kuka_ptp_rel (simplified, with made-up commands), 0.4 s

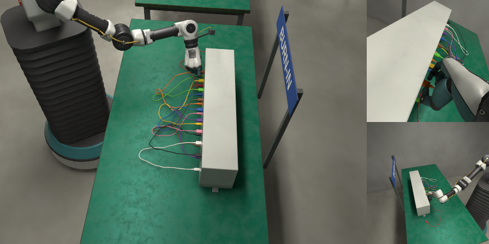R joints 42 15 51 -28 -93 115, 546 -490 111, 25 -12 -96, -51 -86 -2, 11, tips 18 27 108, 18 62 109, 6 45 62, -10 43 55, -22 42 50. Torso joints 386. Base. Camera -98 -1458 1344, 29 50 -82, 89 -46 3

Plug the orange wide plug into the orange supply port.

PTP_REL {A1 -0.70, A2 -0.01, A3 1.84, A4 -0.06, A5 -1.00, A6 -0.33}
GRIP(15.7)
SET_thumb({thumb_x 0.1, thumb_y 2.3, thumb_z -1.1})
SET_index({index_x -0.4, index_y 1.3, index_z -1.0})
SET_middle({middle_x 0.0, middle_y -0.7, middle_z 7.6})
SET_ring({ring_x 0.1, ring_y -1.6, ring_z 5.9})
SET_little({little_x 0.7, little_y -2.0, little_z 3.6})
